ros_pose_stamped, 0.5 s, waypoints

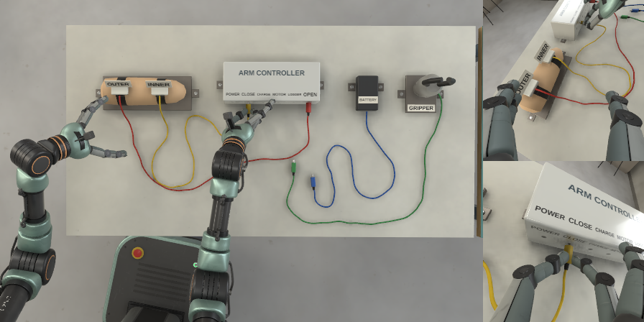R 737 -199 52, 67 -5 -74, 35 -86 38, 35, tips 0 0 141, 12 87 139, -12 17 149. L 616 134 169, 45 -52 -73, -85 -50 -17, 126, tips 0 75 145, 12 -74 147, -12 -74 147. Base. Camera 614 -224 1538, -1 0 -100, 20 -98 -1
right_pose: {position: {x: 0.7366, y: -0.1985, z: 0.0524}, orientation: {x: 0.902, y: 0.240, z: 0.338, w: 0.119}}
right_gripper: {position: 0.0350}
right_thumb: {thumb_x: 0.0000, thumb_y: -0.0003, thumb_z: 0.1407}
right_index: {index_x: 0.0115, index_y: 0.0870, index_z: 0.1393}
right_middle: {middle_x: -0.0115, middle_y: 0.0167, middle_z: 0.1492}
left_pose: {position: {x: 0.6157, y: 0.1343, z: 0.1692}, orientation: {x: 0.792, y: -0.486, z: 0.352, w: 0.111}}
left_gripper: {position: 0.1261}
left_thumb: {thumb_x: 0.0000, thumb_y: 0.0752, thumb_z: 0.1454}
left_index: {index_x: 0.0115, index_y: -0.0741, index_z: 0.1465}
left_middle: {middle_x: -0.0115, middle_y: -0.0741, middle_z: 0.1465}
base: {forward: 0.0000, left: 0.0000, turn_left: 0.000}

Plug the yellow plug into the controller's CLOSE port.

right_pose: {position: {x: 0.7469, y: -0.1966, z: 0.0540}, orientation: {x: 0.901, y: 0.240, z: 0.342, w: 0.119}}
right_gripper: {position: 0.0198}
right_thumb: {thumb_x: 0.0000, thumb_y: 0.0194, thumb_z: 0.1270}
right_index: {index_x: 0.0115, index_y: 0.0873, index_z: 0.1391}
right_middle: {middle_x: -0.0115, middle_y: -0.0201, middle_z: 0.1298}
left_pose: {position: {x: 0.6167, y: 0.1338, z: 0.1686}, orientation: {x: 0.795, y: -0.485, z: 0.347, w: 0.115}}
base: {forward: 0.0003, left: -0.0007, turn_left: 0.000}
